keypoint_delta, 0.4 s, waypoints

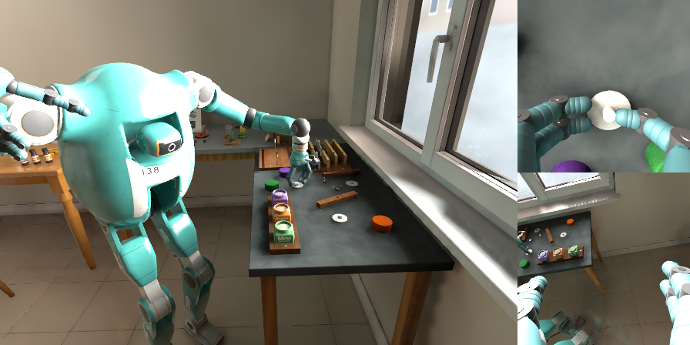R -334 96 431, 77 64 3, -6 13 -99, 126, tips 0 -75 146, 12 74 147, -12 74 147. L 134 516 999, -3 100 -4, -73 -5 -68, 22, tips 0 20 130, 12 -20 132, -12 -19 131. Base. Camera 523, -2 41 91, 100 5 0

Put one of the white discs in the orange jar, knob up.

R500500500 L498471497510502509490500491t500500498i500505498m500505498 B500500500
